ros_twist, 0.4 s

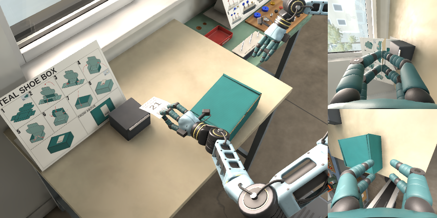R 503 -131 948, 7 52 -85, 5 -85 -52, 33, tips 18 -25 131, 19 24 131, -19 24 131, -19 -24 131. L 584 329 941, 98 -1 -20, -20 0 -98, 0, tips 18 3 130, 19 -6 131, -19 -6 130, -19 3 130. Base. Camera 109 854 1866, 42 -45 -79, -72 -69 1

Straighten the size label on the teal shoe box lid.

right_twist: {linear: {x: 0.079, y: 0.152, z: 0.023}, angular: {x: -0.47, y: -0.30, z: -0.02}}
right_gripper: {position: 0.034}
right_thumb: {thumb_x: 0.000, thumb_y: 0.000, thumb_z: 0.000}
right_index: {index_x: 0.000, index_y: 0.000, index_z: 0.000}
right_middle: {middle_x: 0.000, middle_y: 0.000, middle_z: 0.000}
right_ring: {ring_x: 0.000, ring_y: 0.000, ring_z: 0.000}
left_twist: {linear: {x: -0.113, y: -0.204, z: 0.020}, angular: {x: 0.00, y: 0.02, z: 0.03}}
left_gripper: {position: 0.000}
left_thumb: {thumb_x: 0.000, thumb_y: 0.000, thumb_z: 0.000}
left_index: {index_x: 0.000, index_y: 0.000, index_z: 0.000}
left_middle: {middle_x: 0.000, middle_y: 0.000, middle_z: 0.000}
left_ring: {ring_x: 0.000, ring_y: 0.000, ring_z: 0.000}
cmd_vel: {linear: {x: 0.000, y: 0.000}, angular: {z: 0.000}}
